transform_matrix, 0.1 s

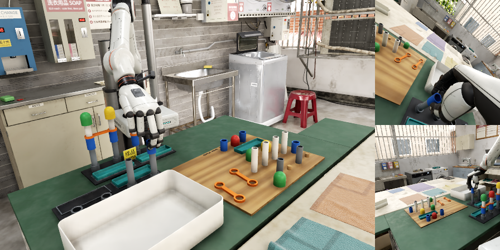R 641 -164 968, 5 -2 -100, 100 8 5, 20, tips 21 45 176, 34 87 178, 8 86 177, -15 61 80, -31 59 72. Base. Camera 1417 -451 1317, -82 46 -34, 50 86 -6
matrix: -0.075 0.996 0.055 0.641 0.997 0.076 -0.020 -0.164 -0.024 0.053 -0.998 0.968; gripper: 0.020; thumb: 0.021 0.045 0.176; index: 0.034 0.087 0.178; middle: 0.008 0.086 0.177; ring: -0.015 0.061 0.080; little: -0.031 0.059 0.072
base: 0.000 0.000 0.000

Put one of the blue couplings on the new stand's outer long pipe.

matrix: -0.075 0.996 0.056 0.641 0.997 0.076 -0.020 -0.164 -0.024 0.054 -0.998 0.955; gripper: 0.006; thumb: 0.023 0.060 0.171; index: 0.033 0.080 0.175; middle: 0.008 0.079 0.174; little: -0.030 0.059 0.073
